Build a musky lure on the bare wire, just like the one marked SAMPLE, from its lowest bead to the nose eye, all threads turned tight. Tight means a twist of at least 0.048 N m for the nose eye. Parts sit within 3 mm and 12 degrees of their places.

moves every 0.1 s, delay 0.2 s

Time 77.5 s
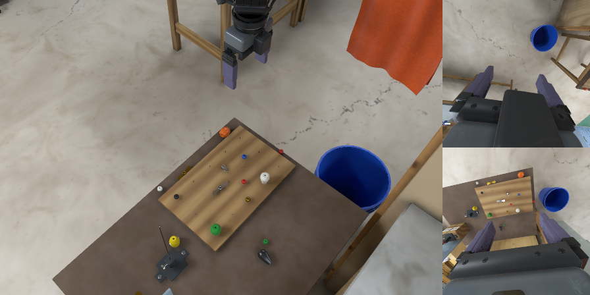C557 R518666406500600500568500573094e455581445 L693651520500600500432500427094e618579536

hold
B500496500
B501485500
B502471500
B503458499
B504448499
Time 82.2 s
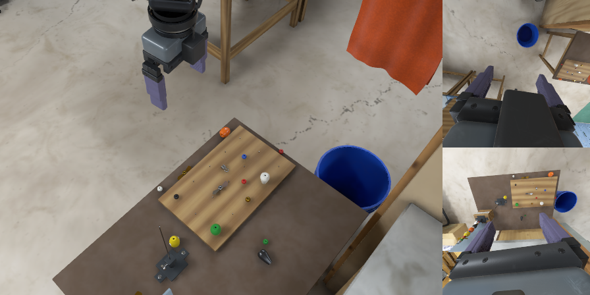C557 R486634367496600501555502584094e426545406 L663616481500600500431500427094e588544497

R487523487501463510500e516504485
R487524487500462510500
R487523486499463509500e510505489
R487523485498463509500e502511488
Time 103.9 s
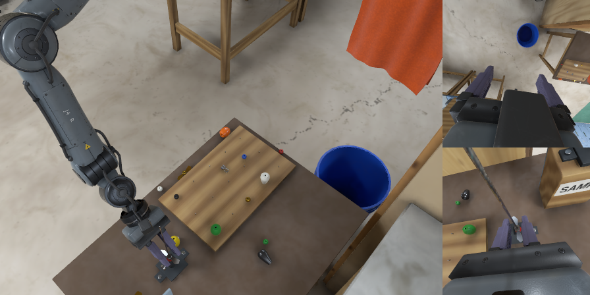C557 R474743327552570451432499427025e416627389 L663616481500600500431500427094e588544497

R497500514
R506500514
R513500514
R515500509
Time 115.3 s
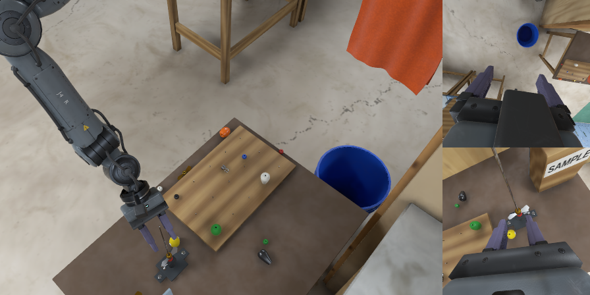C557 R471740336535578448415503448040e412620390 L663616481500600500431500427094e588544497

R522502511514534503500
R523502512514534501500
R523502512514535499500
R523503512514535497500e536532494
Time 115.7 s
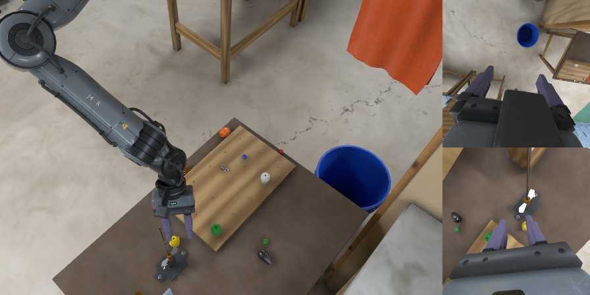C557 R480741341505589455400504497040e418629388 L663616481500600500431500427094e588544497

R525503512514534495500
R526502508513534493500
R527502505512535492500
R527502501510534490500
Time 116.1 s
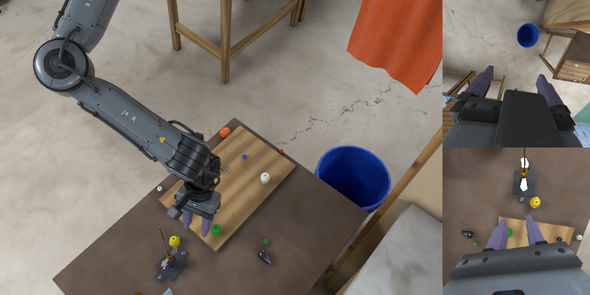C557 R490742346491597476413504548040e432643386 L663616481500600500431500427094e588544497

R528501498509534489500
R527501494507534488500
R528501490505534487500
R527502489503533486500
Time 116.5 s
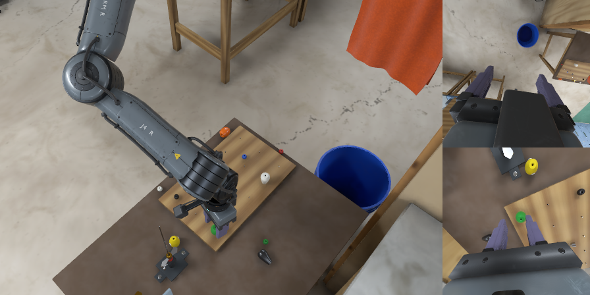C557 R502743347499600495451504587040e443650386 L663616481500600500431500427094e588544497

R528501488501533486500
R528500487499534486500
R528500486498534486500
R527500486496533486500
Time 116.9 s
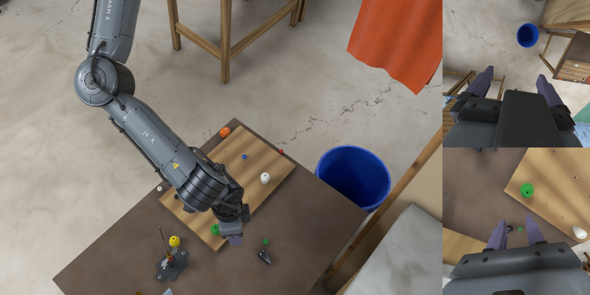C557 R515743342518598496502504600040e446655388 L663616481500600500431500427094e588544497

R526500486494533486500
R522501487494530488500
R519502488495526490500
R513506491496517493500
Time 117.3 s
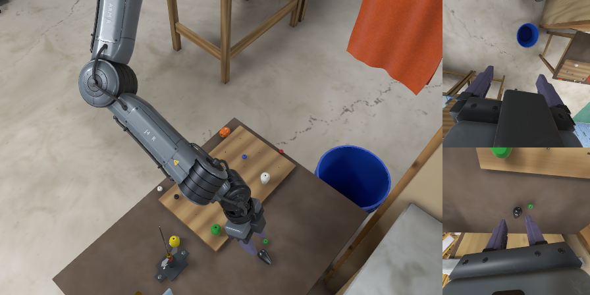C557 R527743336531592478552503585040e445662395 L663616481500600500431500427094e588544497

R506511497497508497500
R501508499
hold
hold
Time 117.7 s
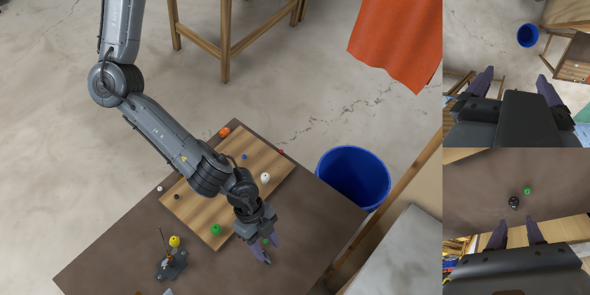C557 R533746332533587464574500567040e448667400 L663616481500600500431500427094e588544497

R500500500500500500500
R500501501
R500505501501501500500
R500511502
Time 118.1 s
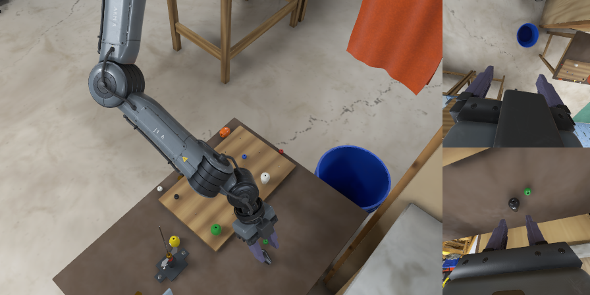C557 R533747332533587463574500567040e448667400 L663616481500600500431500427094e588544497

R500516501501501501500
R499518500
R500516500
R500513501
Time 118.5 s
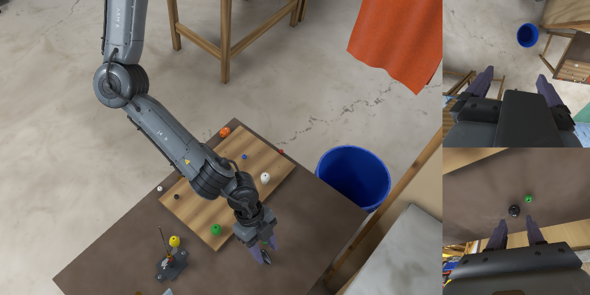C557 R532753333531588464575500566040e450668401 L663616481500600500431500427094e588544497

R500509500
R500507500
R501504500
hold
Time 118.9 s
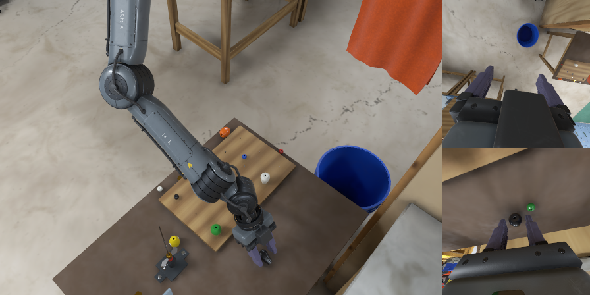C557 R533758333531588464575500566040e453669401 L663616481500600500431500427094e588544497

R500500500
R499500500500500500480
hold
hold
hold
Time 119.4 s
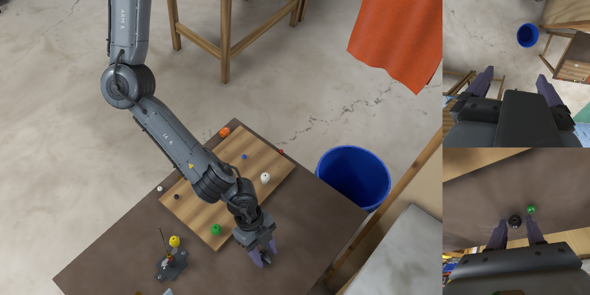C557 R533759333531588464575500566040e453670401 L663616481500600500431500427094e588544497

hold
hold
R500500500500500500493
R500500500500500500504
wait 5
R500491500500499500500
R498482501500497501500
R492480501501490505500
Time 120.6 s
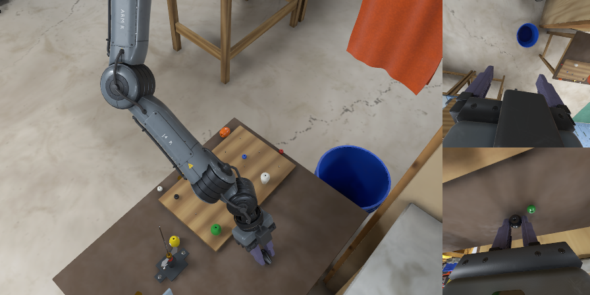C557 R532759333531588464575500566025e453670401 L663616481500600500431500427094e588544497

R487480502503481508500
R483479503504473511500
R479478504505468514500
R477478505505467515500
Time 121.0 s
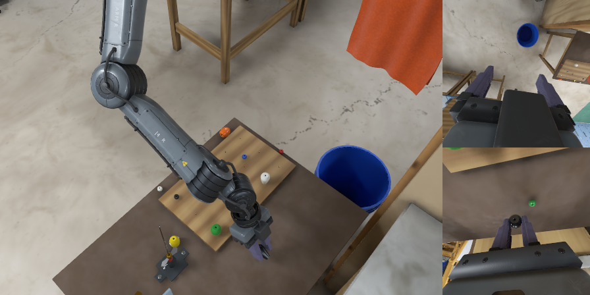C557 R529750334531591471564504577025e449666398 L663616482500600500431500427094e588544497

R477478504504467515500
R476477504503466516500
R475476503501466516500
R475476501499466515500e501477485
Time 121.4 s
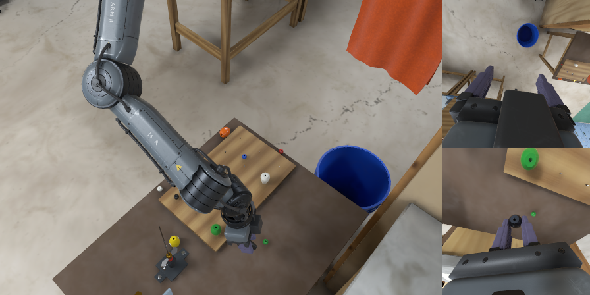C557 R520741336520597489518508598025e449656388 L663616481500600500431500427094e588544497

R475477500497466515500e496471483
R475476499495466515500e490465483
R475476500493466514500e485464486
R476476499491467512500e479471493
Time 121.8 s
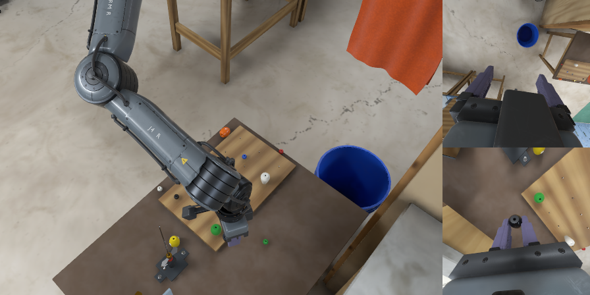C557 R509730336501600492465508593025e449645381 L663616481500600500431500427094e588544497

R477477499490467511500e475478499
R478476498489467509500
R480476497488467507500
R480476498487467506500
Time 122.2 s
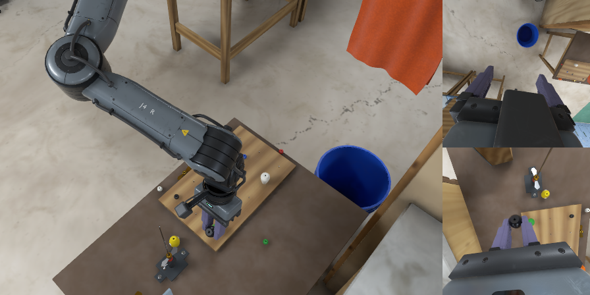C557 R498719336490597476422507562025e440632378 L663616481500600500431500427094e588544497

R482475498486467504500
R483475498486466501500
R483475499486466499500
R485475500486468497500
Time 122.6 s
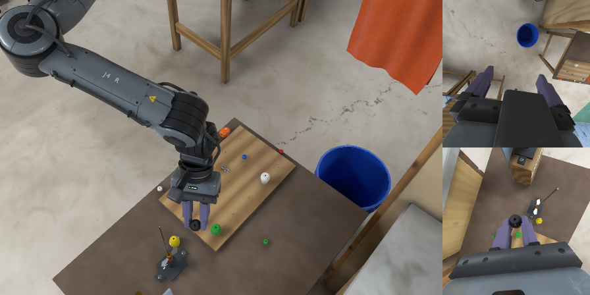C557 R489708335499589454401506513025e422618382 L663616481500600500431500427094e588544497

R487476500486469495500
R487476500486468495500
R485475499486468495500
R484480495488474495500
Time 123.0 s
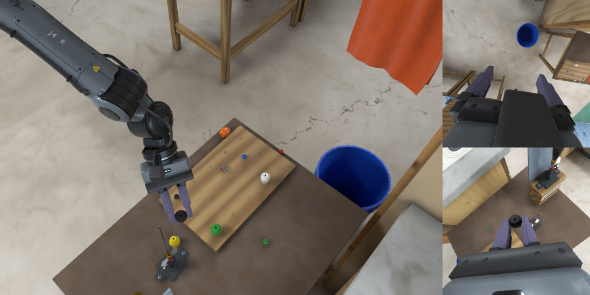C557 R482698335527577442407506463025e406595394 L663616481500600500431500427094e588544497

R484487490491481497500
R486496488494488498500
R489502486
R493504491
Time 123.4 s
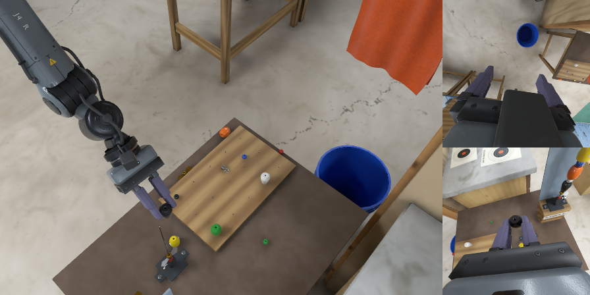C557 R476689333554565446429500430025e403583400 L663616481500600500431500427094e588544497

hold
hold
hold
hold
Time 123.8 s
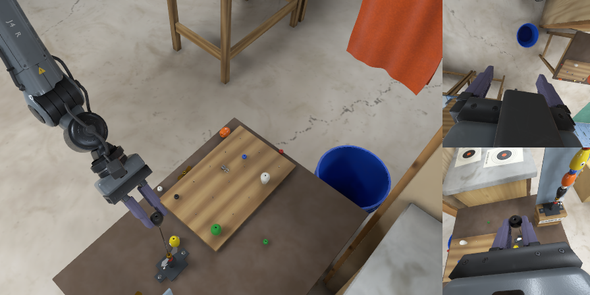C557 R472690330557563447432500427025e403584399 L663616481500600500431500427094e588544497

R500501498
R500503497
R501506498
R500508500
R499511500
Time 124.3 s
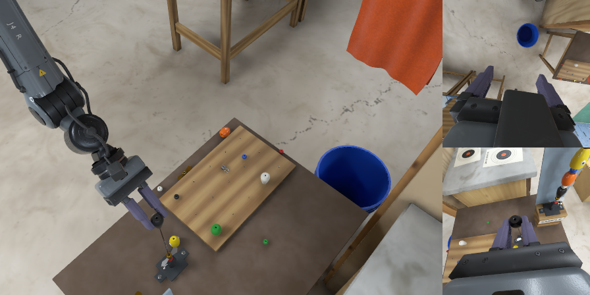C557 R472691329557563447432500427025e403585399 L663616481500600500431500427094e588544497

R500515500
R500523500
R500530500
R500534500
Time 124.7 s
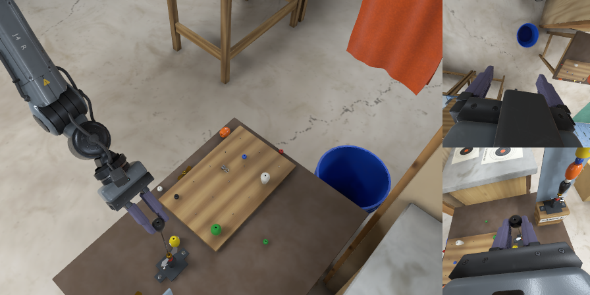C557 R472697329557563447432500427025e404589397 L663616481500600500431500427094e588544497

R500536500
R500538500
R500538500
R500537500
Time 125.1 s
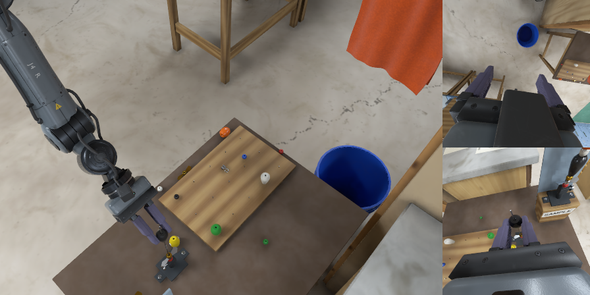C557 R472712329557563447432500427025e407601392 L663616481500600500431500427094e588544497

R500535500
R499530500
R499523501
R500516500
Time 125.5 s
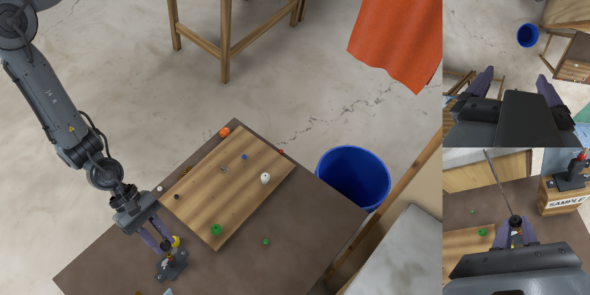C557 R472729329557563447432500427025e411615390 L663616481500600500431500427094e588544497

R500510500500500500515
R500505500
hold
hold
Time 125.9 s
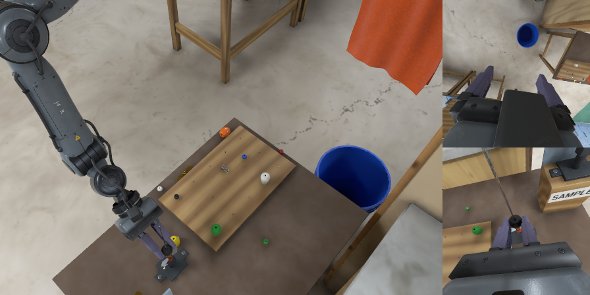C557 R472735329557563447432500427025e413622389 L663616481500600500431500427094e588544497

hold
hold
hold
hold
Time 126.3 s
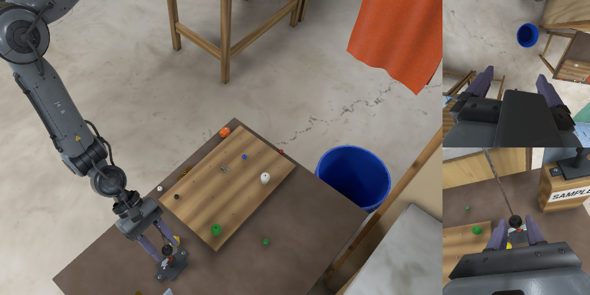C557 R472735329557563447432500427040e414622389 L663616481500600500431500427094e588544497

R493498506
R487497513500500500489
R482498522
R483500529501500501500
R488506538
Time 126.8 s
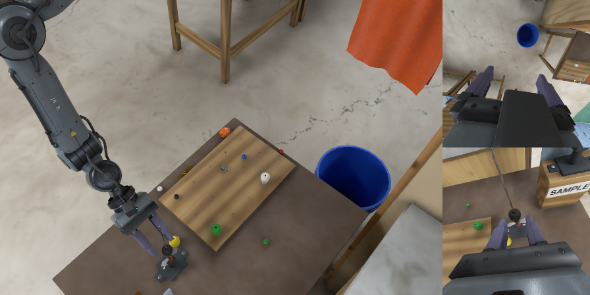C557 R468734333557563447432500427040e412620390 L663616481500600500431500427094e588544497

R494513545502500502500
R498516548502500502500
R498515548502500502500
R498516548502500502500
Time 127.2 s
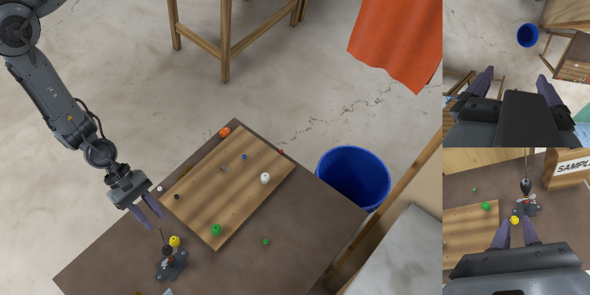C557 R464738351555566449432500427029e410618391 L663616482500600500431500427094e588544497

R498516548502500502500
R499516545502500502500
R498515540502500502500
R499516526
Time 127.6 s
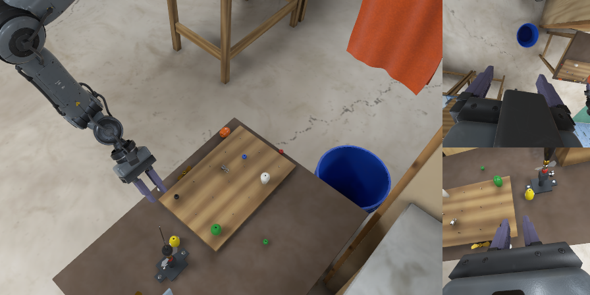C557 R463745372553569451432500427029e410624393 L663616481500600500431500427094e588544497

R500515511e506517502
R500509503
hold
hold
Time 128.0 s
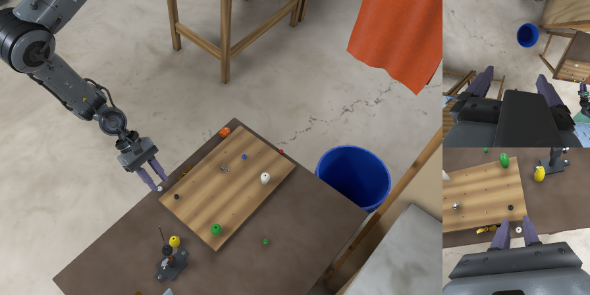C557 R463751382552571452432500427029e411632395 L663616482500600500431500427094e588544497

hold
R501506499
R501511499
R500512500
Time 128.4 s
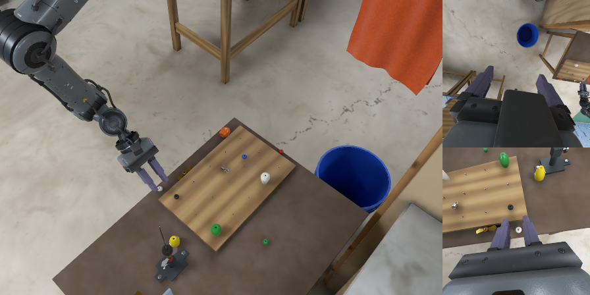C557 R462752382552571452432500427029e411633395 L663616481500600500431500427094e588544497

R499511500
R500509500
R500507500
R500504500
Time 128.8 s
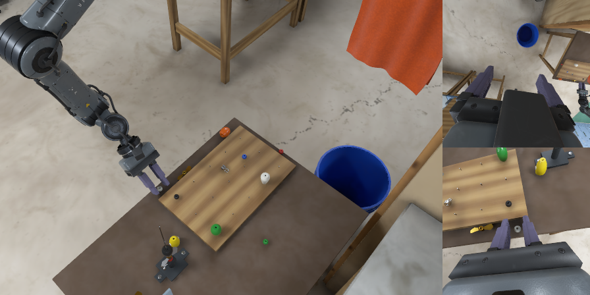C557 R463757382552571452432500427029e413637396 L663616481500600500431500427094e588544497

hold
hold
R500500500501500500481
hold
hold
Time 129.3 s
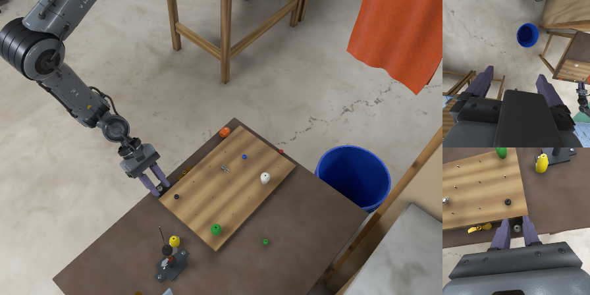C557 R463758382552571452432500427029e413639397 L663616481500600500431500427094e588544497

hold
hold
hold
hold
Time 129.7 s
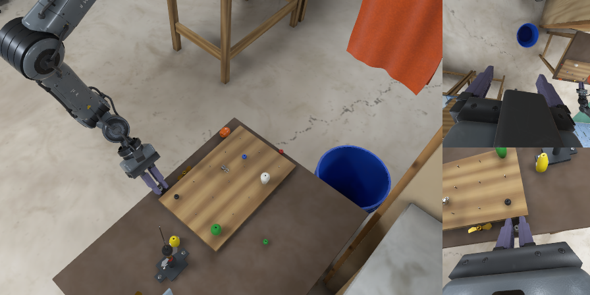C557 R463759382552571452432500427014e413638396 L663616481500600500431500427094e588544497

R500500500500500500495
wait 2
R500492499
R500482498
R501474490
R503470482
R505465476
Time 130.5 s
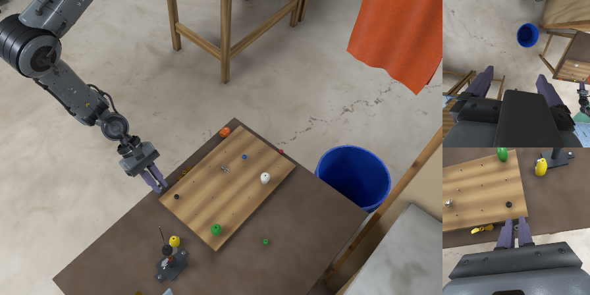C557 R463755381552571452432500427014e412635395 L663616481500600500431500427094e588544497

R505462472
R505461469
R505461469
R505460470
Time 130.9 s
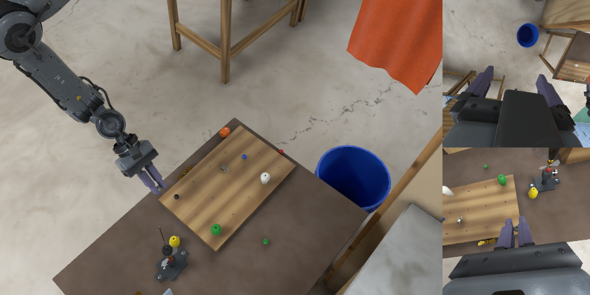C557 R464739371551571452432500427014e409619392 L663616481500600500431500427094e588544497

R506460470
R506461469
R505461469
R505460470
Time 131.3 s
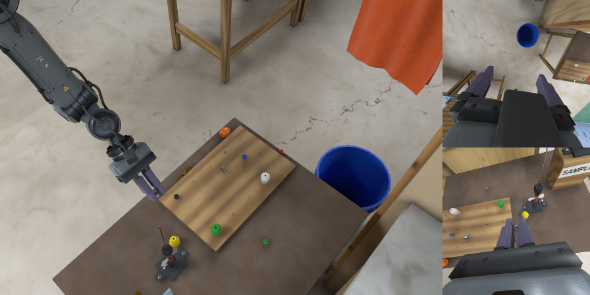C557 R467721358552571452432500427014e407601393 L663616481500600500431500427094e588544497

R505460470
R506461470
R506464470e497481510
R507473471e497493506
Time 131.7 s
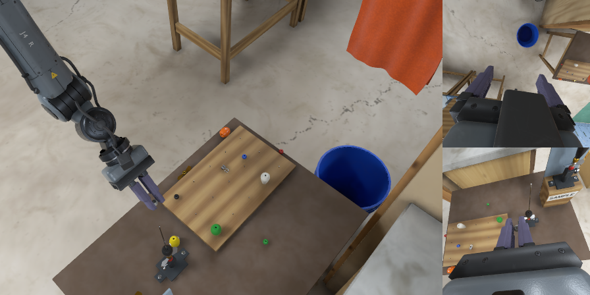C557 R469704344552571452432500427014e406586396 L663616481500600500431500427094e588544497

R508485474
R509496479
R508502484
R505503491
